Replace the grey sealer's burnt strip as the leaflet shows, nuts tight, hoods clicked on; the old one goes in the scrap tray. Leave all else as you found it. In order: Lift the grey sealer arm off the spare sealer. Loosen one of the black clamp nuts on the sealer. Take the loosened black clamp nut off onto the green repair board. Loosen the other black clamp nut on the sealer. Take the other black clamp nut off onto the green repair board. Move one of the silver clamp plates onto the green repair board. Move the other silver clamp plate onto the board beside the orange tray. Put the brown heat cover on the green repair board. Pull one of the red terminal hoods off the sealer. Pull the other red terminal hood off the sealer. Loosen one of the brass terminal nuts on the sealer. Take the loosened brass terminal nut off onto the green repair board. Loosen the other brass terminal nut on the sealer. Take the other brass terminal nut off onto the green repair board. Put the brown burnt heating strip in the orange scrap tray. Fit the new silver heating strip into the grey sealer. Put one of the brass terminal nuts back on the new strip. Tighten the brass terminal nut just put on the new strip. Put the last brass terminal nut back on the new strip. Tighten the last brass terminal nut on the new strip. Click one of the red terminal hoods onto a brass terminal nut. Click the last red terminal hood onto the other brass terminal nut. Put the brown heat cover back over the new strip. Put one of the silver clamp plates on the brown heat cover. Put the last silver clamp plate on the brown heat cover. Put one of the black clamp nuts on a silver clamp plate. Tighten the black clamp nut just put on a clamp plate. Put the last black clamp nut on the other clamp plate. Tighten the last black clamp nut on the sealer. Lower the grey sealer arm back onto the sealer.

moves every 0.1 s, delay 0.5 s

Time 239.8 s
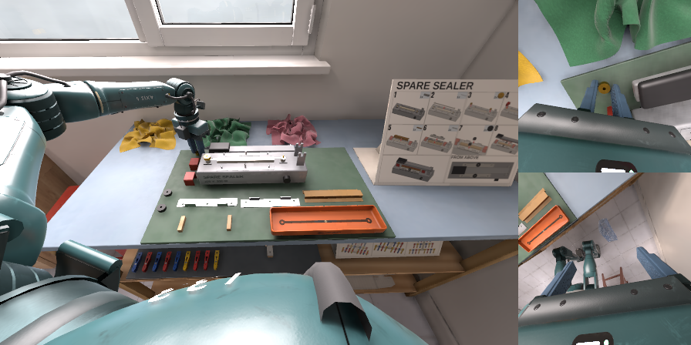C545 R605537280500600501595500469110e630515218 L446607385500600500588500452020e407534323 E518545

L500496500
L501490499500499500500
L505480498500494500500
L511471496500488500500e502486500
L521462493500478500500e505480500
L530459490500469500500
L538464487499464500500
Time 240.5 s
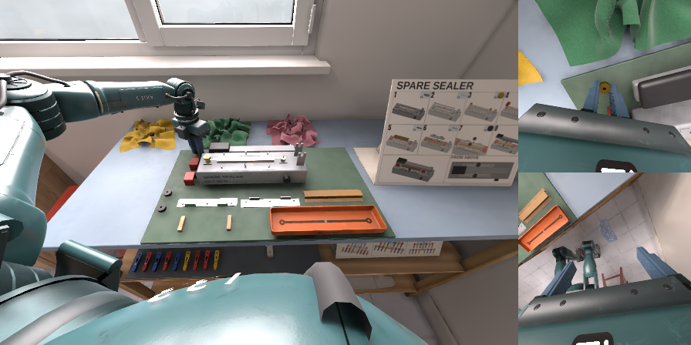C545 R605537280500600501595500469110e630515218 L446606385500600500588500452019e407534323 E518545

L544472485499461500500
L550483483500461500500
L553493481500461500500
L555498481500461499500e531489510
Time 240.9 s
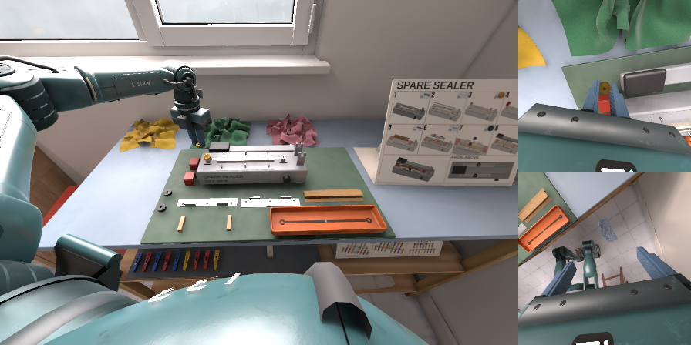C545 R605536280500600501595500469110e630515218 L451595383500600500595500469019e407528322 E518545

L557500481500460499500e535487509
L557500481500460500500e539490509
L557500480500460500500e541493508
L556501481500461499500e542494505
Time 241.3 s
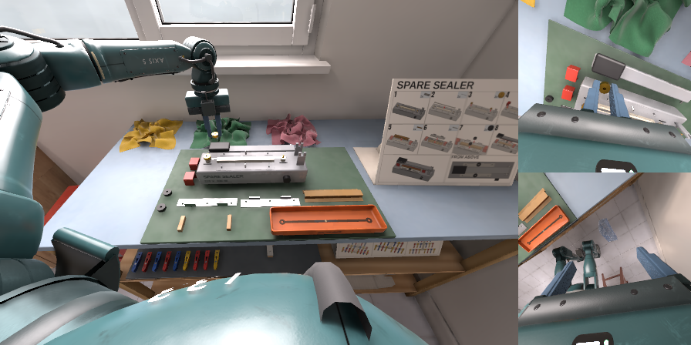C545 R605536280500600501595500469110e630515218 L469582377500600500597500524019e415522325 E518545

L552502482500463499500
L542504486500470499500
L530507490500479500500
L515508495500489500500
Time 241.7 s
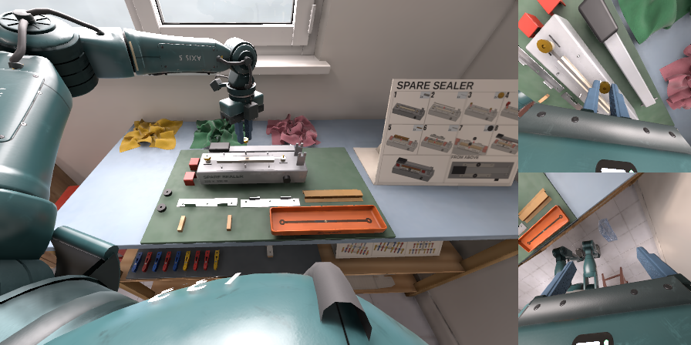C545 R605536280500600501595500469110e630515218 L493582368499600500569500573019e430517329 E518545

L505507498500496499500
L501503500500499499500
hold
hold
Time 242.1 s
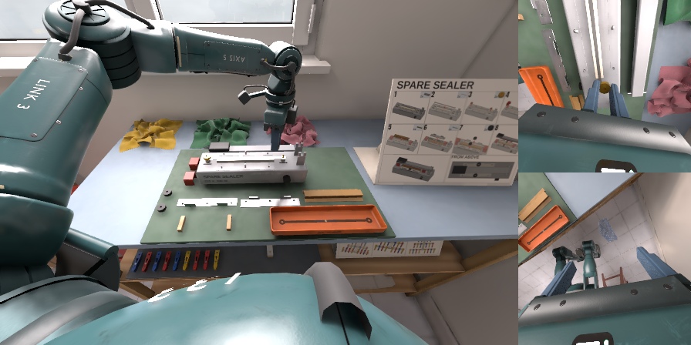C545 R604536280500600501595500469110e630515218 L515583361500600500524500597019e447515330 E518545

hold
L499500500
hold
hold
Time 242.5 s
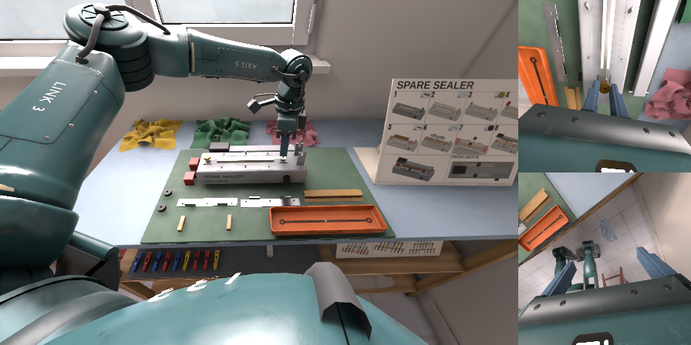C545 R605536280500600501595500469110e630515218 L519586359500600500514500599019e450516331 E518545

hold
L500500500
L500502499
L500504499
L500505499
L500505499
L500505500
L500505500
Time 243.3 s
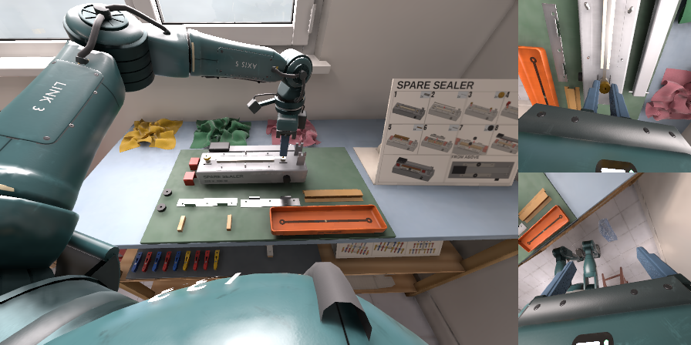C545 R605536280500600501595500469110e630515218 L519586359500600500514500599019e450516331 E518545

L500505500
L500500500
hold
hold
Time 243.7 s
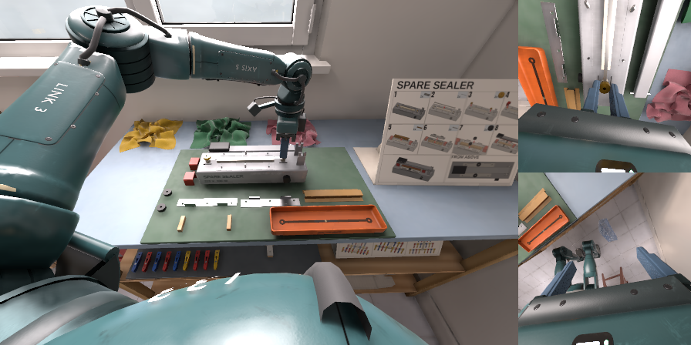C545 R605536280500600501595500469110e630515218 L519587359500600500514500599019e450517331 E518545

hold
hold
hold
L500500500500523500500
L500500500500546500500
